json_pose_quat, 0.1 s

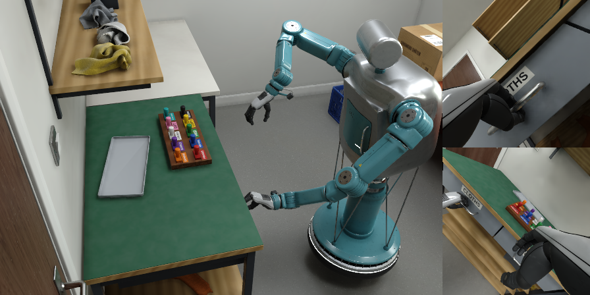R 511 -208 883, 0 0 -100, 100 9 0, 50, tips 15 15 124, 21 79 126, 4 80 125. L 687 111 682, 85 0 -53, -53 0 -85, 0, tips 13 -40 123, 20 -45 124, 5 -45 121. Base. Camera 1051 1230 1901, -20 -77 -61, -97 24 1
{"right": {"position": [0.511, -0.208, 0.883], "rotation": [0.000, 0.676, 0.737, 0.001], "gripper": 0.050, "thumb": [0.015, 0.015, 0.124], "index": [0.021, 0.079, 0.126], "middle": [0.004, 0.080, 0.125]}, "left": {"position": [0.687, 0.111, 0.682], "rotation": [0.344, -0.616, 0.620, -0.343], "gripper": 0.000, "thumb": [0.013, -0.040, 0.123], "index": [0.020, -0.045, 0.124], "middle": [0.005, -0.045, 0.121]}, "base": [0.000, 0.000, 0.000]}

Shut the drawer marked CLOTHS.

{"right": {"position": [0.512, -0.209, 0.883], "thumb": [0.015, 0.014, 0.124], "middle": [0.004, 0.079, 0.125]}, "left": {"position": [0.687, 0.111, 0.684], "rotation": [0.343, -0.617, 0.620, -0.342], "thumb": [0.020, -0.077, 0.102], "index": [0.018, -0.022, 0.110], "middle": [0.005, -0.040, 0.118]}}
